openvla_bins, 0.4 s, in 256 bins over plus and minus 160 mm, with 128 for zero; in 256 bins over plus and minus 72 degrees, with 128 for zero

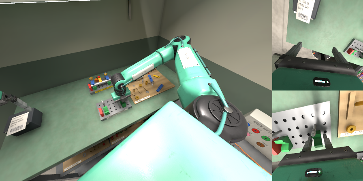R -92 91 637, 0 66 75, 88 -36 32, 40. L -511 107 365, 0 66 75, 77 -48 43, 110. Base. Head -40 48. Camera 1438, 0 -66 -75

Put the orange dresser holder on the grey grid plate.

130 99 100 128 128 128 92 128 128 128 128 128 128 255 128 128 128 128 128
